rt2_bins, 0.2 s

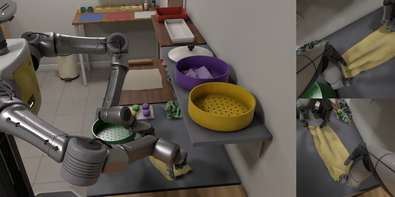R 682 -196 28, 0 0 -100, 54 84 0, 20, tips 15 26 134, 17 77 135, 7 47 78, -11 43 71. L 578 -20 25, 0 0 -100, -88 -47 0, 25, tips 14 -23 134, 16 -81 136, 7 -47 80, -11 -43 72. Base. Camera 524 -1027 919, 6 84 -54, 100 -9 -3

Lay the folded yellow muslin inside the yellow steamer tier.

0 126 128 135 128 128 111 191 128 128 128 128 128 128 128 128 130 128 128 128 128 128 135 127 127 118 189 128 128 128 128 128 128 128 128 128 128 128 128 128 128 128
